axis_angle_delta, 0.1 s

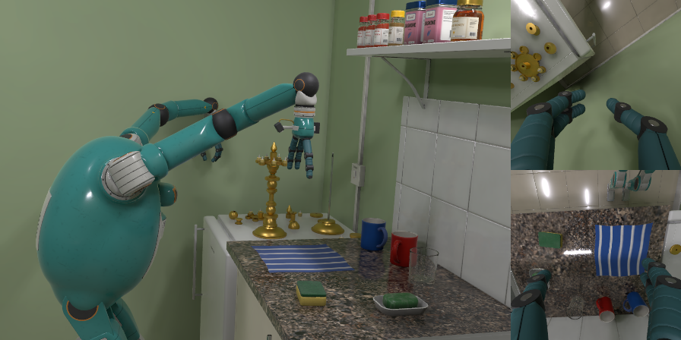R 510 -321 367, 0 0 -100, 0 100 0, 126, tips 0 -75 146, 12 74 147, -12 74 147. L 414 693 242, 3 2 -100, -79 61 -1, 30, tips 0 24 146, 12 -23 147, -12 -23 147. Base. Camera -9 -1883 633, 24 96 -17, 97 -23 4

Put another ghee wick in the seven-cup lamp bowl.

left position: 0.0 0.0 0.0; gripper: 3.0; thumb: 0.0 0.0 0.0; index: 0.0 0.0 0.0; middle: 0.0 0.1 0.0
base: 0.1 -0.1 -0.4
